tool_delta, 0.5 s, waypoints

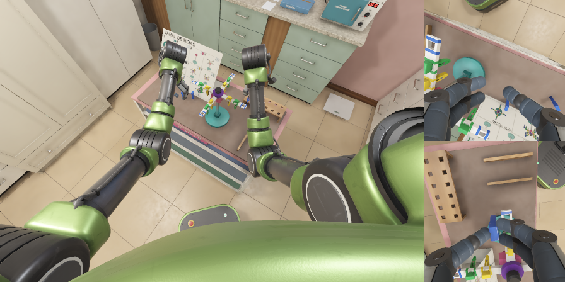R 178 625 553, -1 100 -1, -56 -1 -83, 8, tips 0 -13 144, 12 11 146, -12 12 146. L -152 664 569, 21 98 -2, -94 21 28, 23, tips 0 20 146, 12 -20 147, -12 -19 146. Base. Camera 934, 0 90 44, 100 0 0

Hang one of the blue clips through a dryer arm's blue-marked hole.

R491528495498500501492t500506498i500494498m500496499 L500500500500501500499t500501500i500501500m500500500 B501500500
